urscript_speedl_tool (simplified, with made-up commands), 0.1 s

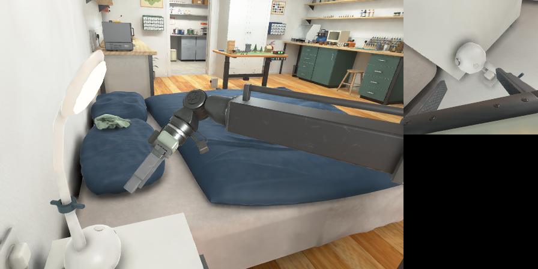R -148 357 455, -57 66 -50, 9 -55 -83, 110. Camera 524, 2 43 90, 100 -4 0

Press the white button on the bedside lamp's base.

speedl(in_tool([0.024, -0.042, -0.199, -0.45, -0.18, 0.08]), a=5)
rq_move(0)
